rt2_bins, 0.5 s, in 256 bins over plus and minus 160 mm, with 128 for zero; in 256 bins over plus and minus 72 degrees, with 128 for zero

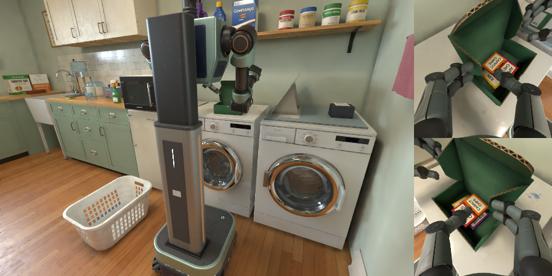R 613 -76 1011, 54 56 -63, 74 -67 6, 35, tips 0 -28 145, 12 23 144, -12 26 146. L 614 92 1011, 54 -56 -63, -75 -66 -6, 36, tips 0 29 145, 12 -24 145, -12 -25 146. Base. Camera -800 -468 1195, 85 40 -35, 42 -91 -3

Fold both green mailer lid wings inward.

0 136 101 132 128 129 133 139 128 121 128 128 140 129 128 135 128 136 155 132 128 128 123 143 128 135 128 128 119 130 128 121 128 128 128 128
